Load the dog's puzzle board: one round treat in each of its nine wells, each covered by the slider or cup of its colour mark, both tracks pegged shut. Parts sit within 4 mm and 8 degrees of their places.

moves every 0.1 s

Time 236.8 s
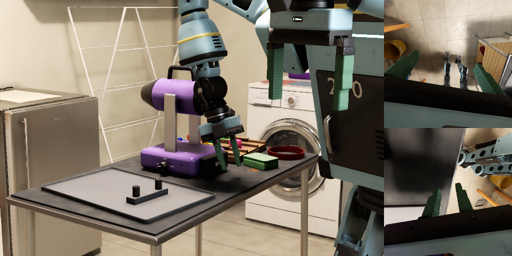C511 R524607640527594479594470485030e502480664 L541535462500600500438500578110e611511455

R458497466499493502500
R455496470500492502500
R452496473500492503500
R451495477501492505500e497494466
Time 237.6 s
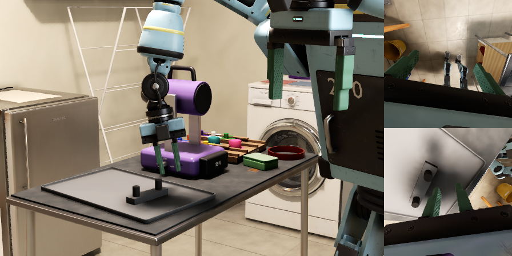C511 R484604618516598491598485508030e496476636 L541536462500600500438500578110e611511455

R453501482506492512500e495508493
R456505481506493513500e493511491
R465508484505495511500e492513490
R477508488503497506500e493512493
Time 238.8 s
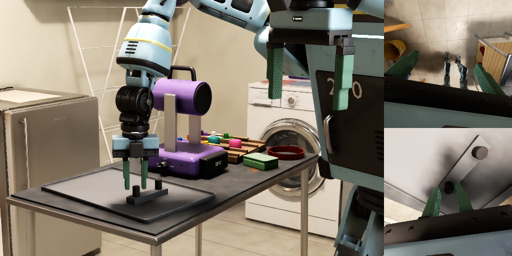C511 R465612609499600499598501518030e490487633 L541535462500600500438500578110e611511455

R501506500e497508503
R500502500e499503504
Re500500502
hold
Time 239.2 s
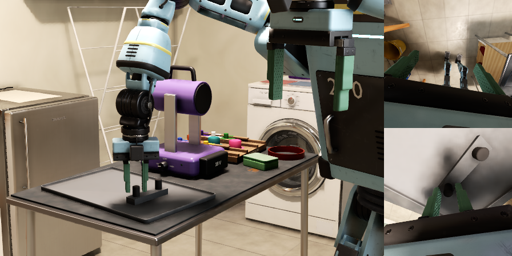C511 R466613609500600499598501517030e489489634 L541536462500600500438500578110e611512455

hold
R500499499500500500481
hold
hold
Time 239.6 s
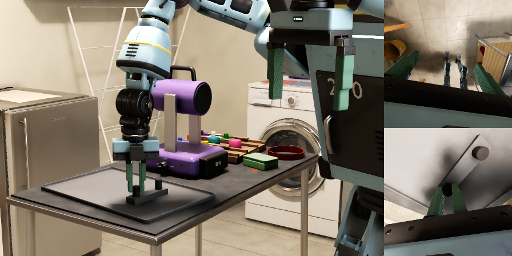C511 R466613609500600499598501518017e489489633 L541535462500600500438500578110e611512455

hold
R500499500
R500493500500500500493e502496508
R502484501e505491518
R508472503499501499500e510485532 Le500499501
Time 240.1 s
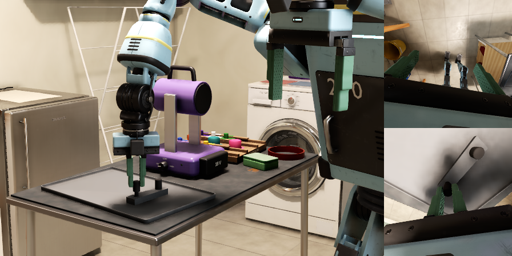C511 R466608609500600499598501517017e490487637 L541535462500600500438500578110e611512455

R518464506499502497500e516481543
R533472512499503495500e517485541
R544485516498503493500e516488532
R550494517496504490500
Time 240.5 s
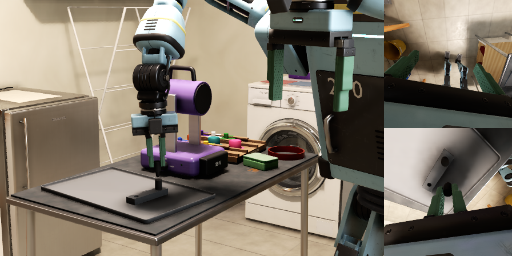C511 R481598615507600496599493513017e497480653 L541536462500600500438500578110e611512455

R552498516495505488500e513496527
R553502517495505487500e512501527
R552503517496505488500e512504529
R551503519496506488500e513506529
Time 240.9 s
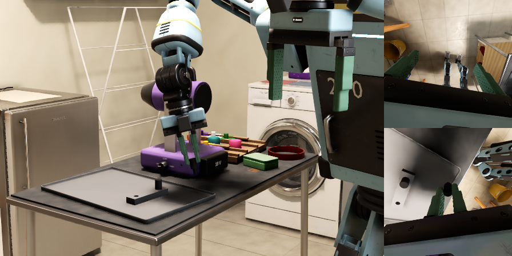C511 R503599623524596488597476506017e502480666 L541536462500600500438500578110e611512455

R550503520496506488500e514505527
R549504522497506488500e513505524
R548504525498506489500e513504520
R545503527499506491500e514500518
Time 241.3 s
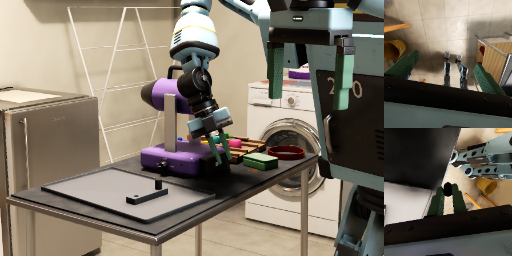C511 R524600634538590481592461499017e508481677 L541535462500600500438500578110e611511455

R544504530500506492500
R541503533501505494500
R538502536502505495500
R535501540504505497500
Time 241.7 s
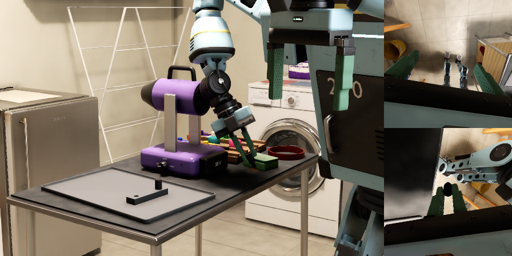C511 R541602649544587479588453490017e514480682 L541535462500600500438500578110e611512455

R532500543505505499500
R527499545505505500500
R523499547506505502500e524491513
R519498550507505504500e529488513
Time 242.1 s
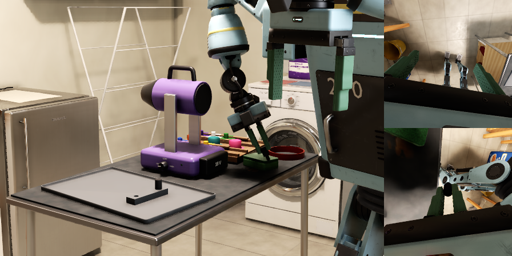C511 R552601669540590483588457480017e522476687 L541536462500600500438500578110e611512455

R515496551507505505500e532487512
R511495553507505506500e537486512
R507494553506505507500e542487512
R503494553506505508500e545489511
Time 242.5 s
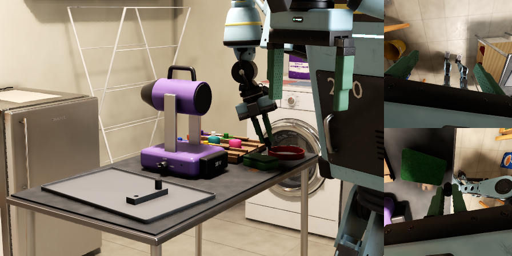C511 R556599692530595488590468469017e539471693 L541536462500600500438500578110e611512455

R500494554506505510500e547493510
R498495554506505510500e547498510
R496497554506505509500e546503510
R494498553505505509500e537508510
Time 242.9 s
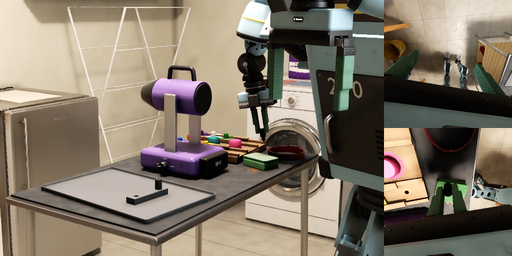C511 R554597715515599494590484460017e559470698 L541536462500600500438500578110e611512455

R493499553505505509500e528511509
R491501553505505509500e519515510
R490503552504505508500e516520512
R489505551503505506500
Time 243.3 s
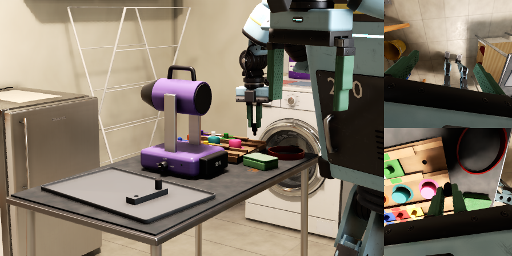C511 R550598738502600498588498453017e570477703 L541535462500600500438500578110e611512455

R490507547502504504500
R492507535502503502500
R494505522
R497502510501501500500
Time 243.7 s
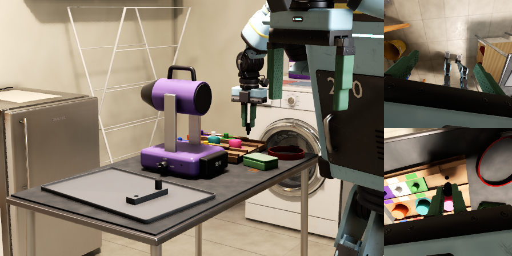C511 R547601751499600500586501449017e571486708 L541536462500600500438500578110e611512455

R499500503
hold
hold
R499509500
R499517500
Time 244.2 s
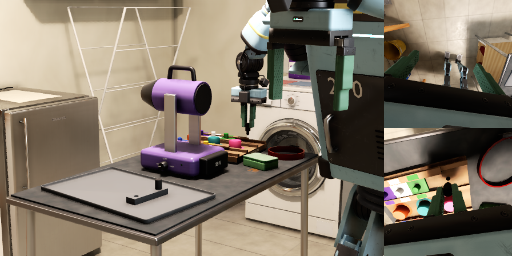C511 R547602751499600500586501449017e570487708 L541536462500600500438500578110e611512455

R499518499
R500515500
R500511500
R500509500
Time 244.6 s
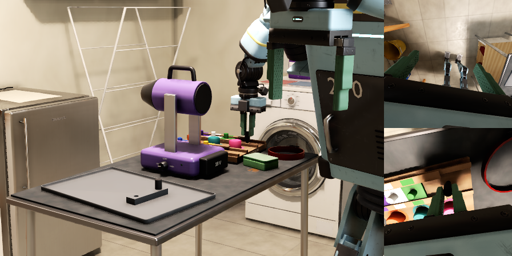C511 R546609751499600500586501449017e569492710 L541535462500600500438500578110e611512455

R500509500
R500509500
R500507500
R499504500
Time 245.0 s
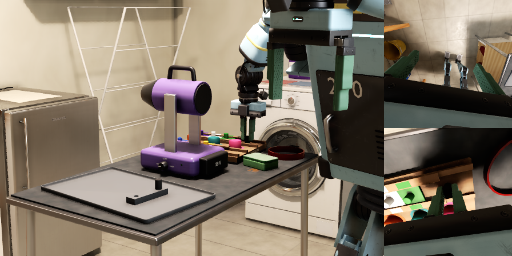C511 R546612751499600500586501449017e568495711 L541535462500600500438500578110e611512455

hold
R500501500
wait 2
R500501500500500500510
hold
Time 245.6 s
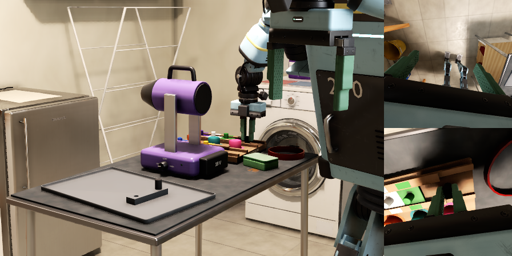C511 R546612751499600500586501449021e568495711 L541536462500600500438500578110e611512455

hold
hold
R500495500
R500488500
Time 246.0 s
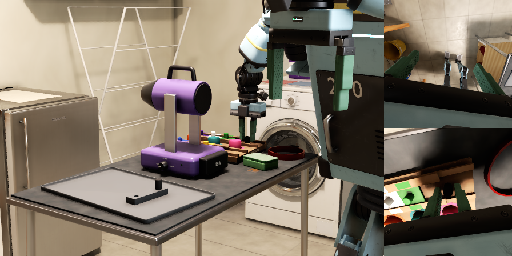C511 R546612751499600500586501449027e568495711 L541535462500600500438500578110e611512455

R500479495
R500471485499499500500e506472489
R501473472499499499500e504467486
R502485457499498498500
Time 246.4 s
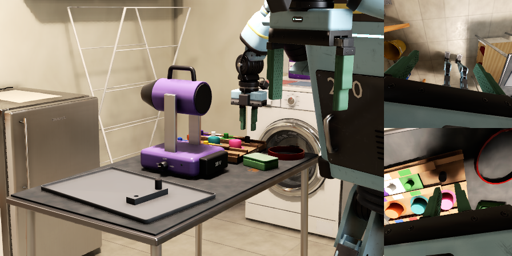C511 R547601745500600500587500450027e570484707 L541535462500600500438500578110e611512455

R501498449498498498503
R501505447497498497500
R500509446497498496500
R500510446497498496500
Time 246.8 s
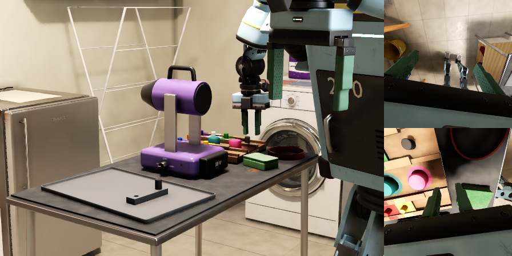C511 R547602722504600497588495453030e559475702 L541536462500600500438500578110e611512455

R498510446496498496500
R497509446496498496500
R495508447496498496500
R493506446496497497500
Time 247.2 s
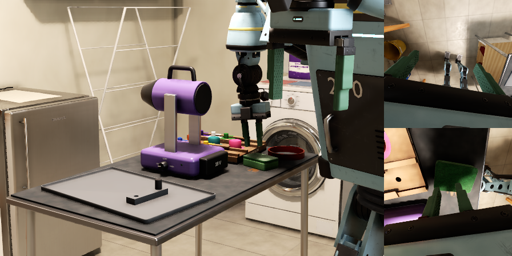C511 R546606699511599493589487456030e541475697 L541535462500600500438500578110e611512455

R489504448496497498500
R486504448496497498500
R481504449496497499500
R477503451496497500500
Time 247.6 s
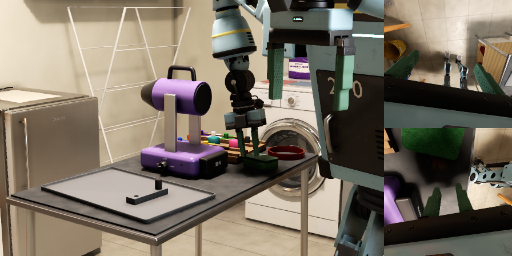C511 R541608676514598488591482461030e522478688 L541536462500600500438500578110e611512455

R472502453497497501500
R469501454497497502500
R468500456497497502500
R465499457497496503500
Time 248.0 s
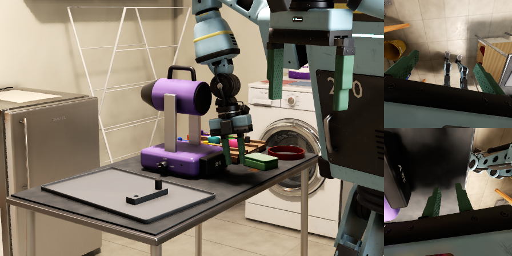C511 R528608656513598485592482466030e508480675 L541535462500600500438500578110e611512455

R464498459498496504500
R462496460499496504500
R460494462500496505500
R459494465500496505500
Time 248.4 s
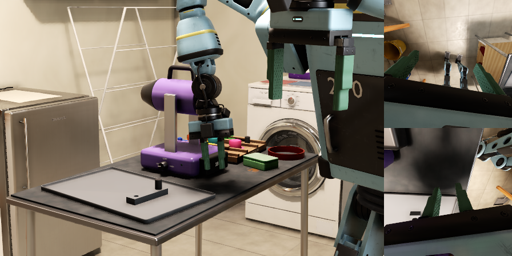C511 R513607638509598484595487472030e500477659 L541536462500600500438500578110e611512455

R455494470501495506500
R450494478502495506500
R449496485502495506500
R449501489501496506500
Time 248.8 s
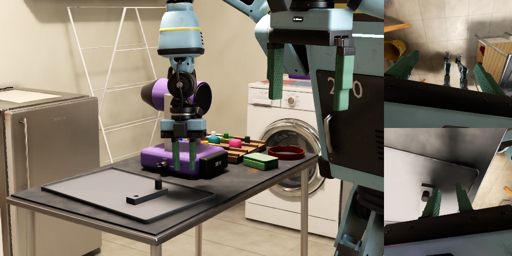C511 R493605627502599487598496479030e498474644 L541536462500600500438500578110e611512455

R456505493501497505500
R470506496500498503500
R483505498
R493503499500499501500
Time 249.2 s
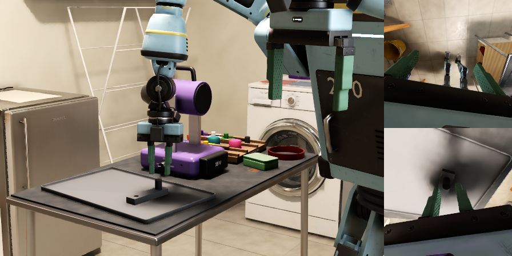C511 R479607625498599488598500482030e495477640 L541536462500600500438500578110e611512455

hold
hold
hold
R500507501
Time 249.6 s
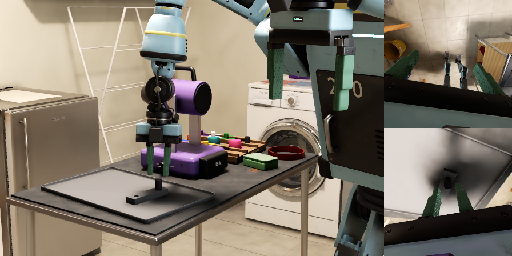C511 R478607624497599488599501483030e495478640 L541535462500600500438500578110e611512455

R501514501
R501515500
R500511499
R500506500
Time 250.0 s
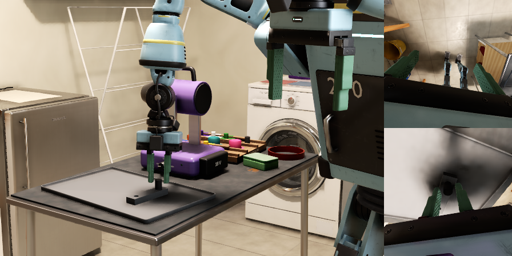C511 R478613624497599488599501483030e493483640 L541536462500600500438500578110e611512455

hold
R500501500
R500501500500501500481
hold
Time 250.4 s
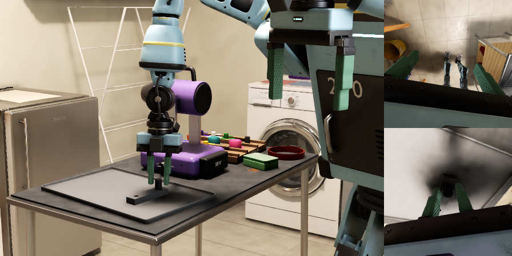C511 R478613625497599488598501482030e492483640 L541535462500600500438500578110e611512455

hold
hold
R500498500
R500491500
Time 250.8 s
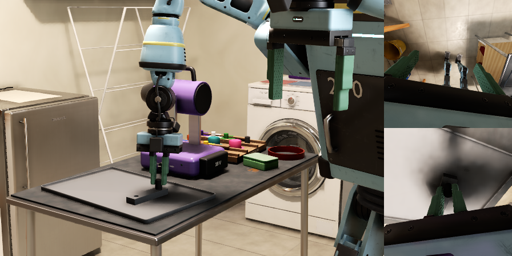C511 R479613625497599488598501482017e492483640 L541536462500600500438500578110e611512455

R501483500500500500490
R508472500498500500500
R518465501496500499500
R533474503493501499500
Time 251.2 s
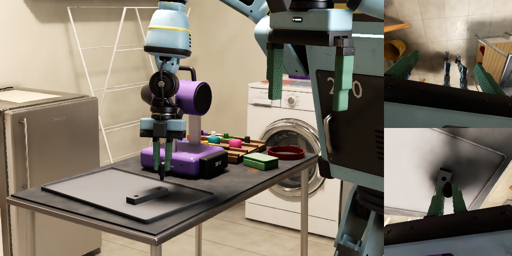C511 R482602625497599485598500482017e499473644 L541536462500600500438500578110e611512455

R546489504489502498500
R552501504486502497500
R551504505486502497500
R546505508487502497500
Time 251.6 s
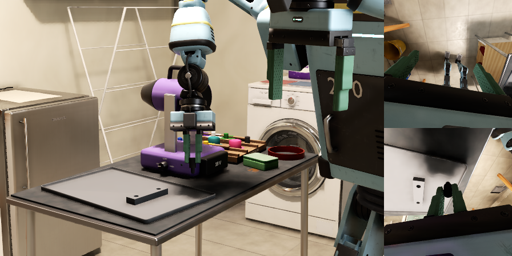C511 R503600628500594467598493480017e508475670 L541536462500600500438500578110e611512455

R538504511489501497500
R535504515491501496500
R532503522494502496500
R532503527497503497500
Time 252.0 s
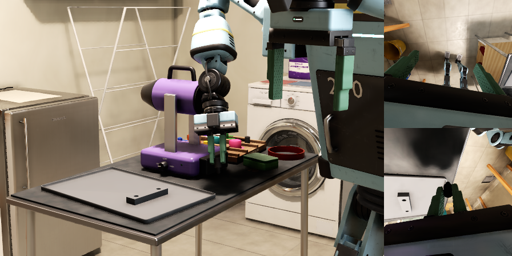C511 R518601635503589454597486479017e521482690 L541536462500600500438500578110e611512455

R531502534499503498500
R530500541501504498500
R529499546503505498500
R527498548505505498500
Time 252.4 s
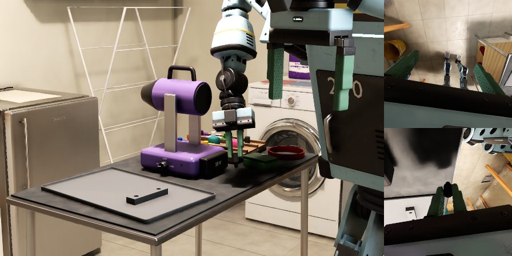C511 R531602652502589455595484473017e539480699 L541535462500600500438500578110e611512455

R523498549507505499500e536485503
R520498551508506499500
R518497552509506500500
R514497554510505500500
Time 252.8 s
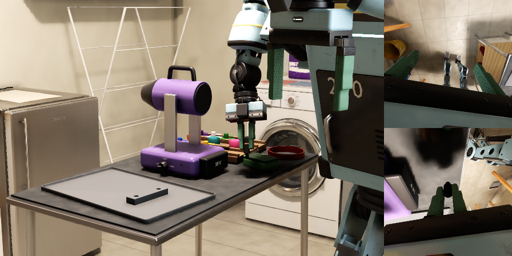C511 R539601674499593464592487463017e554474700 L541536462500600500438500578110e611512455

R507497555510505501500
R499498555510505501500
R491498554510505501500
R485498552510504501500
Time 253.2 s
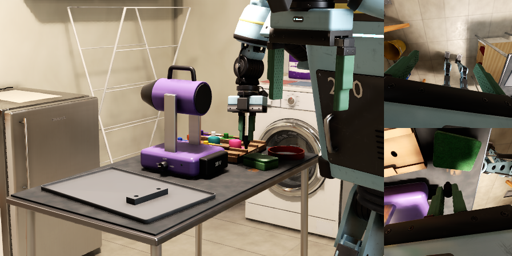C511 R539599697495598478589494455017e559472699 L541535462500600500438500578110e611512455

R479500550509504501500
R477502546507504501500e493510506
R480503536505503501500e495511507
R486503525e495509505
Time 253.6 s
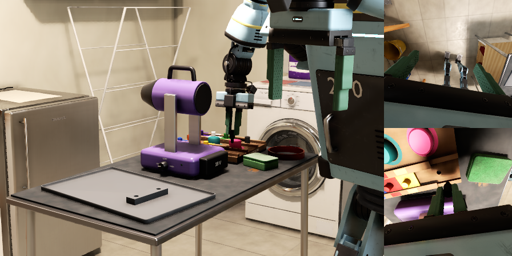C511 R530600717493599489586500450017e556475701 L541535462500600500438500578110e611511455

R493502513
R498501505
hold
hold
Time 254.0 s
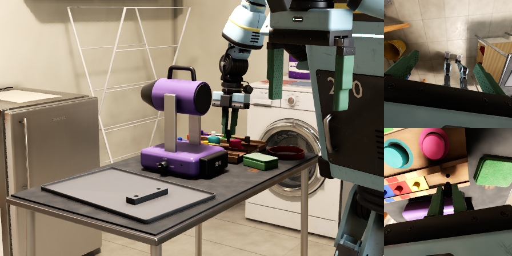C511 R528600720493599490586501450017e555477702 L541535462500600500438500578110e611512455

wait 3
R500500499
hold
hold
R500509500
R500517500
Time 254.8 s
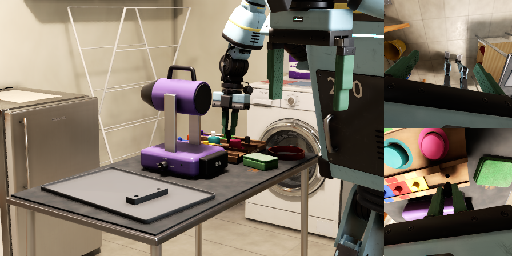C511 R528602720493599489586501450017e555478702 L541536462500600500438500578110e611512455

R499518500
R500515500
R500511500
R500509500
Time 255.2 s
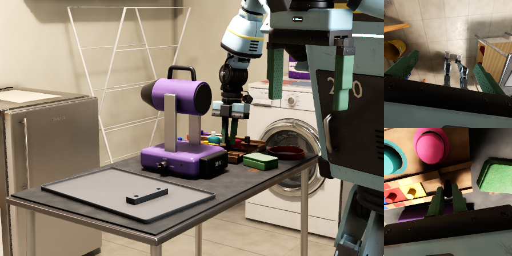C511 R528609720493599489586501449017e553483705 L541536462500600500438500578110e611512455

R500508500
R500509500
R500508500
R500505500
